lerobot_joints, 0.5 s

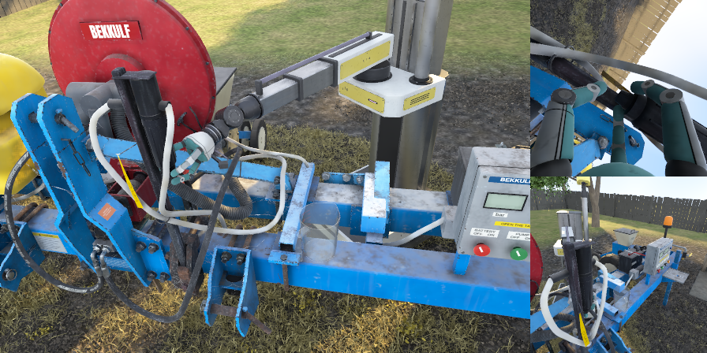R joints -12 151 151 30 -15 -30, 1002 233 325, 92 33 -23, 22 7 97, 40, tips 0 -28 147, 25 14 147, -24 14 146. Torso joints 572. Camera 1194 1147 925, -38 -72 -58, -85 52 -9
{"j1.pos": -11.8, "j2.pos": 151.3, "j3.pos": 151.3, "j4.pos": 29.8, "j5.pos": -15.5, "j6.pos": -30.4, "grip.pos": 28, "thumb_x.pos": 0.0, "thumb_y.pos": -28.4, "thumb_z.pos": 147.0, "index_x.pos": 24.6, "index_y.pos": 14.2, "index_z.pos": 146.6, "middle_x.pos": -24.0, "middle_y.pos": 13.7, "middle_z.pos": 146.3, "t1.pos": 572.3}

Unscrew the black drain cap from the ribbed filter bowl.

{"j1.pos": -11.9, "j2.pos": 151.7, "j3.pos": 151.7, "j4.pos": 29.1, "j5.pos": -15.3, "j6.pos": -29.7, "grip.pos": 17, "thumb_x.pos": 0.0, "thumb_y.pos": -17.3, "thumb_z.pos": 147.0, "index_x.pos": 16.2, "index_y.pos": 9.1, "index_z.pos": 146.6, "middle_x.pos": -16.2, "middle_y.pos": 9.3, "middle_z.pos": 146.9, "t1.pos": 572.3}
